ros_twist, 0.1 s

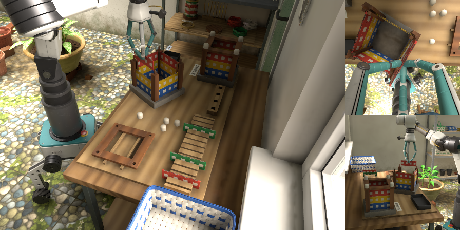R 413 -273 988, 4 3 -100, -87 -50 -5, 0, tips 0 -8 199, 5 4 199, -3 4 199. Base. Camera 330 -1150 1481, 17 73 -67, 98 -19 5

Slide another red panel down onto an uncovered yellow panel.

twist: {linear: {x: -0.001, y: 0.001, z: -0.026}, angular: {x: 0.00, y: 0.00, z: 0.00}}
gripper: {position: 0.008}
thumb: {thumb_x: 0.000, thumb_y: 0.000, thumb_z: 0.000}
index: {index_x: 0.000, index_y: 0.000, index_z: 0.000}
middle: {middle_x: 0.000, middle_y: 0.000, middle_z: 0.000}
cmd_vel: {linear: {x: 0.000, y: 0.000}, angular: {z: 0.00}}
